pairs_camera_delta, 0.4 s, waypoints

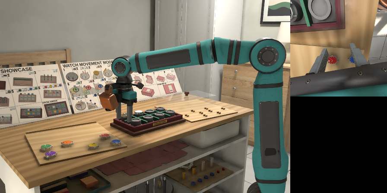R -91 92 1287, -1 97 24, 75 16 -64, 54. Base. Camera 485, 1 -97 -23

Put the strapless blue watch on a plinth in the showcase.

position x=-24 y=+39 z=-68 rotation rx=-0.2 ry=-38.2 rz=-8.7 | base forward=+0 left=+0 turn_left=+0.0
